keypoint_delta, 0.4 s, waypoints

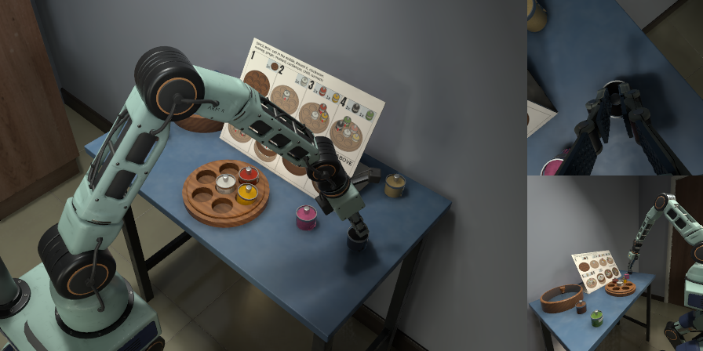R 219 983 821, 39 90 16, 39 0 -92, 14. Base. Camera 1053, 0 71 71, 100 0 0

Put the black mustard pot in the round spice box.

R475450538502500491493500517 B500500500
